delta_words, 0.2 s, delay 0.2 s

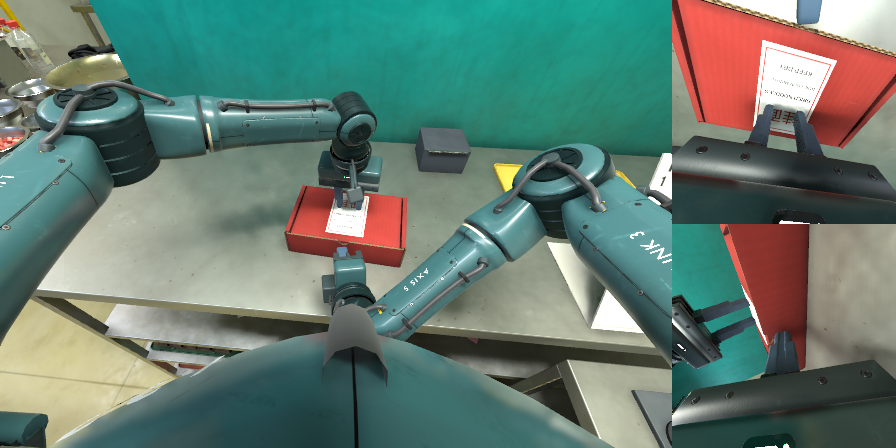R 13 454 315, -10 35 93, 4 93 -35, 0. L 29 420 424, 3 99 16, -98 0 18, 30. Base. Head 3 49. Camera 499, 0 76 65, 100 0 0

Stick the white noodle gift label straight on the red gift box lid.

R right 1 away 3 L left 7 down 4 near 36 tipnear 1 B500500500
